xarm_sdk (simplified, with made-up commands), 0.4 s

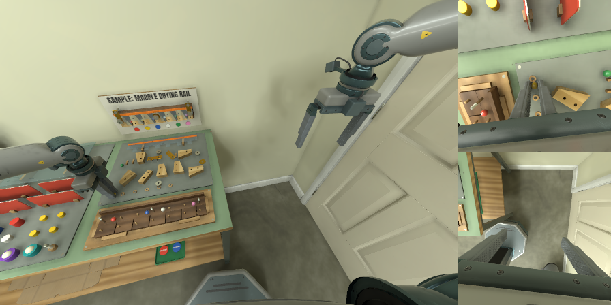R 474 -321 277, 0 0 -100, 0 -100 0, 128. L 498 463 16, 0 0 -100, 99 15 0, 17. Base. Camera 135 -5 601, 70 -5 -72, -7 -100 0
right.set_servo_cartesian([474.3, -320.9, 277.3, -180.0, 0.1, 0.0])
right.set_gripper_position(850)
left.set_servo_cartesian([497.5, 463.2, 16.1, -179.9, 0.2, 98.4])
left.set_gripper_position(116)
base.move(0.0, 0.0, 0.0)

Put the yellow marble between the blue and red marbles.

right.set_servo_cartesian([474.2, -320.9, 277.4, -180.0, 0.1, 0.0])
left.set_servo_cartesian([498.4, 463.5, 22.9, -179.8, 0.2, 98.4])
left.set_gripper_position(79)
base.move(0.1, -0.2, 0.0)
